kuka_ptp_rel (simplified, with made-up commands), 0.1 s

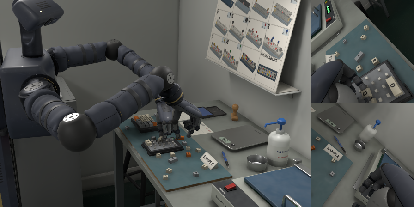R joints 105 75 -89 111 86 -73 24, 506 -344 223, -8 -2 -100, 97 21 -9, 12, tips 15 28 124, 15 66 126, 6 43 74, -10 40 66, -21 39 60. L joints 93 24 -106 89 106 -45 -22, 522 -13 58, -3 8 -100, -16 98 8, 5, tips 15 -33 124, 16 -62 125, 7 -44 73, -10 -41 65, -21 -39 58. Torso joints 577. Base. Camera 143 -1485 793, 21 91 -36, 97 -23 1

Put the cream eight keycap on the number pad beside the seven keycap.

R: GRIP(10.8)
L: PTP_REL {A1 -0.14, A2 -0.08, A3 0.00, A4 -0.18, A5 -0.02, A6 0.04, A7 -0.11}
L: GRIP(2.8)
